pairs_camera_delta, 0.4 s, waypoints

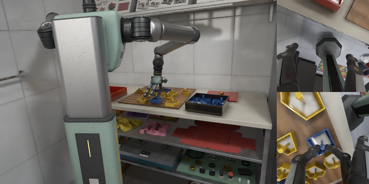R 131 24 1459, -3 98 20, -77 10 -63, 10, tips 0 -16 145, 23 96 135, 0 12 146, -23 96 135. L -290 -37 1427, 7 96 27, 98 -2 -20, 126, tips 0 76 145, 23 -74 147, 0 -74 147, -23 -74 147. Base. Camera 495, -7 -96 -27

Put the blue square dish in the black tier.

R: position x=+25 y=-57 z=-25 rotation rx=-0.7 ry=-3.7 rz=-1.1 grip=-10 thumb thumb_x=+0 thumb_y=+4 thumb_z=-2 index index_x=+0 index_y=-1 index_z=+0 middle middle_x=+0 middle_y=-5 middle_z=-2 ring ring_x=+0 ring_y=+0 ring_z=-1 | L: position x=+0 y=+0 z=+0 | base forward=+0 left=+0 turn_left=+0.0
